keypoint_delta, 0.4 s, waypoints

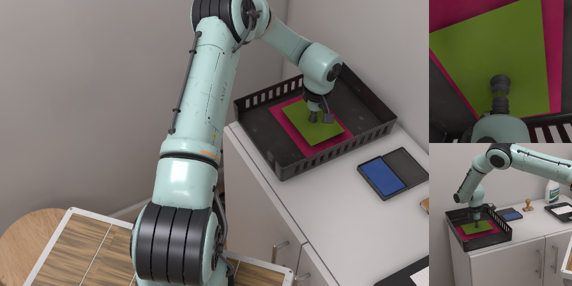R 222 1046 925, 1 100 1, -92 1 -39, 0. Camera 1068, -3 77 63, 100 4 0

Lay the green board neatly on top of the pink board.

R500511499
